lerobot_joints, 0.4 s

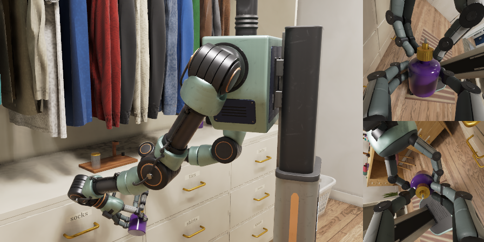R joints 10 -8 77 40 -99 55, 423 -16 735, -21 72 -65, 54 -47 -70, 30, tips 0 -24 146, 12 23 146, -12 24 147. L joints 26 -8 48 33 -105 3, 417 21 708, -52 -57 -64, -84 21 50, 53, tips 0 36 145, 12 -34 146, -12 -34 146. Torso joints 695. Base. Camera -173 1046 1298, 37 -91 -20, -92 -38 0
{"right_j1.pos": 9.6, "right_j2.pos": -7.9, "right_j3.pos": 77.3, "right_j4.pos": 39.6, "right_j5.pos": -98.7, "right_j6.pos": 54.7, "right_grip.pos": 24, "right_thumb_x.pos": 0.0, "right_thumb_y.pos": -24.1, "right_thumb_z.pos": 145.7, "right_index_x.pos": 11.5, "right_index_y.pos": 22.6, "right_index_z.pos": 146.4, "right_middle_x.pos": -11.5, "right_middle_y.pos": 23.7, "right_middle_z.pos": 146.6, "left_j1.pos": 26.2, "left_j2.pos": -8.1, "left_j3.pos": 47.6, "left_j4.pos": 32.7, "left_j5.pos": -105.3, "left_j6.pos": 3.4, "left_grip.pos": 42, "left_thumb_x.pos": 0.0, "left_thumb_y.pos": 36.0, "left_thumb_z.pos": 145.2, "left_index_x.pos": 11.5, "left_index_y.pos": -34.1, "left_index_z.pos": 146.2, "left_middle_x.pos": -11.5, "left_middle_y.pos": -34.1, "left_middle_z.pos": 146.3, "t1.pos": 695.1, "forward.pos": 0.0, "left.pos": 0.0, "turn_left.pos": 0.0}

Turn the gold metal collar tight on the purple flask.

{"right_j1.pos": 9.3, "right_j2.pos": -7.6, "right_j3.pos": 77.5, "right_j4.pos": 39.9, "right_j5.pos": -98.6, "right_j6.pos": 1.9, "right_grip.pos": 24, "right_thumb_x.pos": 0.0, "right_thumb_y.pos": -23.4, "right_thumb_z.pos": 145.6, "right_index_x.pos": 11.5, "right_index_y.pos": 22.7, "right_index_z.pos": 146.3, "right_middle_x.pos": -11.5, "right_middle_y.pos": 23.4, "right_middle_z.pos": 146.7, "left_j1.pos": 26.2, "left_j2.pos": -8.0, "left_j3.pos": 47.7, "left_j4.pos": 32.7, "left_j5.pos": -105.4, "left_j6.pos": 3.4, "left_grip.pos": 30, "left_thumb_x.pos": 0.0, "left_thumb_y.pos": -2.4, "left_thumb_z.pos": 131.9, "left_index_x.pos": 11.5, "left_index_y.pos": -0.5, "left_index_z.pos": 134.6, "left_middle_x.pos": -11.5, "left_middle_y.pos": -0.5, "left_middle_z.pos": 134.6, "t1.pos": 695.1, "forward.pos": 0.0, "left.pos": -0.1, "turn_left.pos": 0.0}
